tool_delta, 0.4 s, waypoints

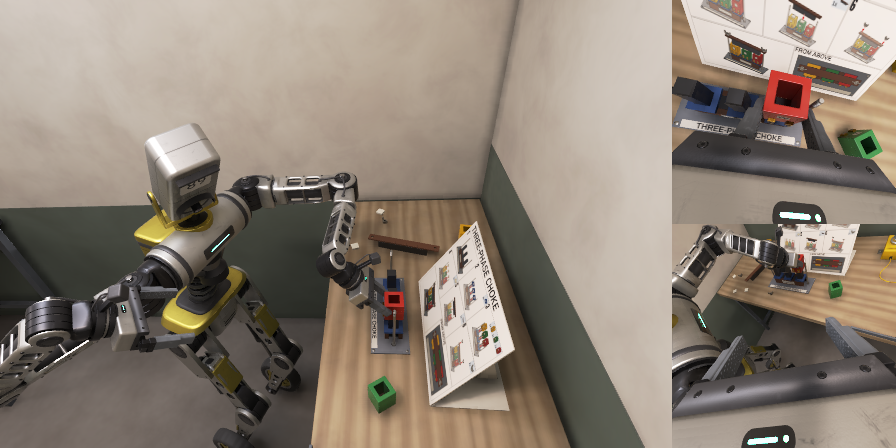R -361 593 478, 66 58 48, 51 13 -85, 110. L 71 846 685, 67 74 -5, -8 0 -100, 52. Base. Camera 988, -5 63 78, 100 8 0

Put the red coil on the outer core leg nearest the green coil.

R500500500 L479500522500501500490
